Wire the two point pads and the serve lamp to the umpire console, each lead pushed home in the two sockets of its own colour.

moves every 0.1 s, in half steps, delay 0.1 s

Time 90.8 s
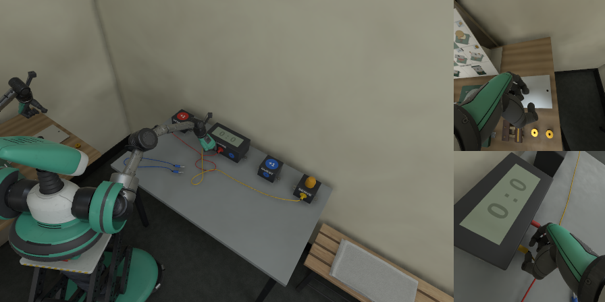C549 R493793512484592537579534449011t517528606i518565607m507544567r490541558l478541553e424712448 L285740510537591517593466484012t518472607i517433608m507457574r490460566l479461560e246724436

R495448426m500500506r500499503l500499504e488400462
R490452417m500500504l500500503e491398452
R489456413m500501503r500500502l500500502e494406447
R490456411r500500502e494414443
R491460413r500500502e495424441
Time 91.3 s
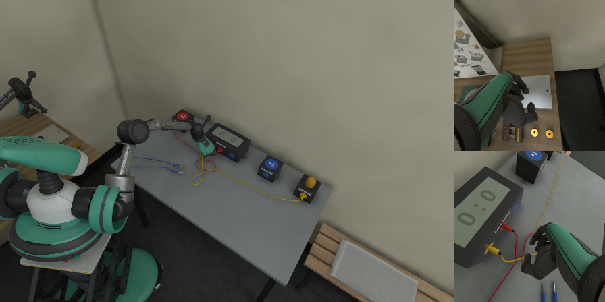C549 R491781492484591537579534450012t517528606i517566608m507544574r490540563l478540558e422688436 L285740510537591517593466484012t518472607i517433608m507457574r490460566l479461560e246724436

R490466423r500500502l501500501e492440448
R492470435r500500502e493452454
R495476451r500500502e495466464
R497484465l500499501e496478476
R499492484e496490489
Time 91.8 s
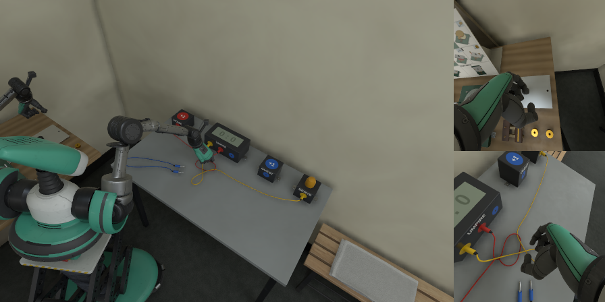C549 R489774477484592537579534450012t517528606i517566608m507544574r490540565l479540559e420676426 L285740510537591517593466484012t518472607i517433608m507457574r490460566l479461560e245724436

Re499496496
hold
R500500500
hold
B500498499
B500493496
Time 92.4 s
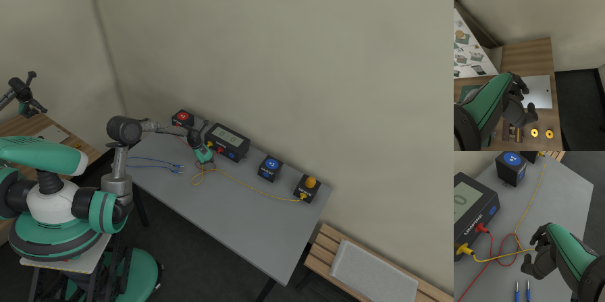C549 R489774477484592537579534449012t517528606i517566608m507544574r490540566l479539560e420676425 L285740510537591517593466484012t518472607i517433608m507457574r490460566l479461560e246724436

B500486493
B501478489
B501469485
B501461480
B501455477
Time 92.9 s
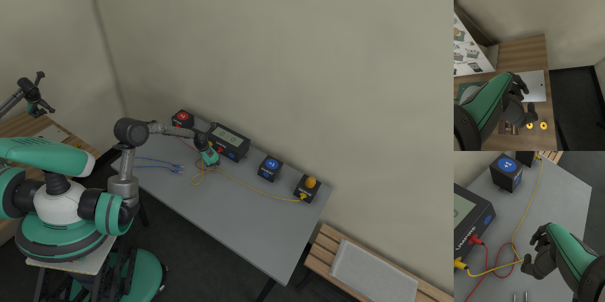C549 R502773471486592537577534446012t517528606i517566608m507544574r490540566l479539560e435676421 L300741511538591515592465481012t518472607i517433608m507457574r490460566l479461560e261724440

B501449474
B501443471
B501438468
B501434466
B500430464
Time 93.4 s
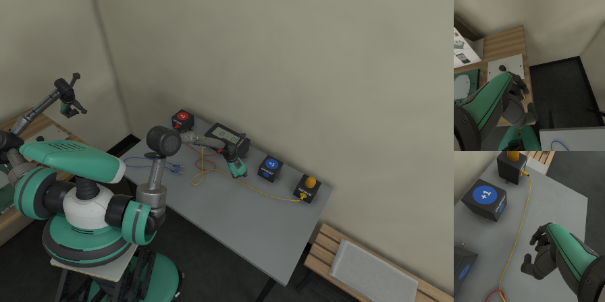C549 R540774453489592538572534439012t517528606i517566608m507544574r490540566l479539560e469676409 L342741513539591512590466472012t518472607i517433608m507457574r490460566l479461560e298724446

B500427463
B500425462
B501424461
B501424461
B501425461
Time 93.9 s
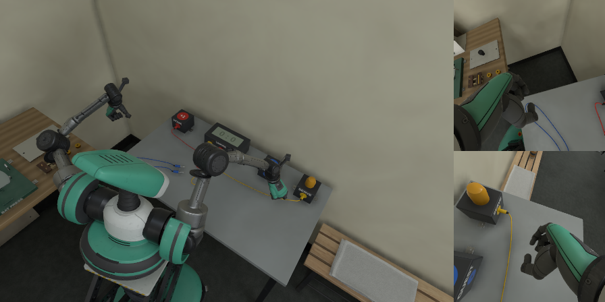C549 R587774422494592540563534430012t517528606i517566608m507544574r490540566l479539560e511676389 L399740508540591507585466460012t518472607i517433608m507457574r490460566l479461560e346724448

B500427462
B500429463
B501433466
B501437468
B501442470
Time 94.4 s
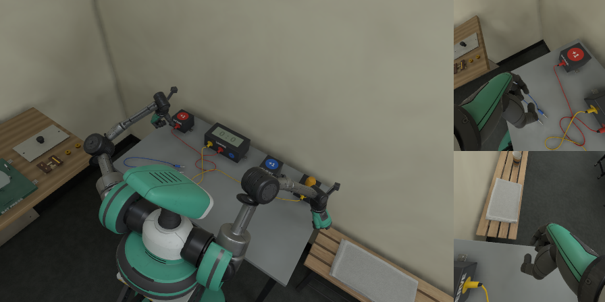C549 R627774388499592540553534423012t517528606i517566608m507544574r490540566l479539560e547676365 L452740497540592502580466450012t518472607i517433608m507457574r490460566l479461560e391724444

B501447473
B501453476
B501460479
B501467483
B501475487
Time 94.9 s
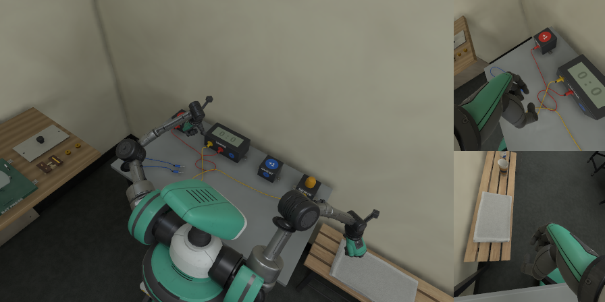C549 R652774361502592540547534418012t517528606i517566608m507544574r490540566l479539560e569676347 L488740485540592498575466443012t518472607i517433608m507457574r490460566l479461560e420724438

B500483491
B500491495
hold
hold
hold
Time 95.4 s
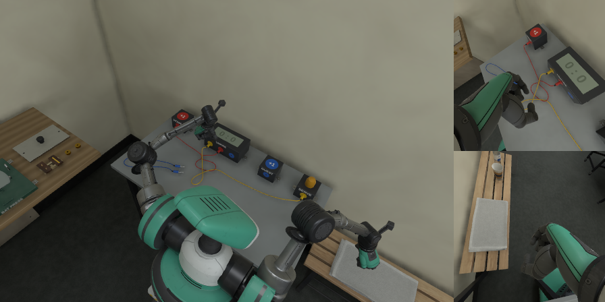C549 R658774354503592540545534417012t517528606i517566608m507544574r490540566l479539560e573676343 L496740482540592497574466442012t518472607i517433608m507457574r490460566l479461560e425724437

hold
hold
E503499
E521492
E549481
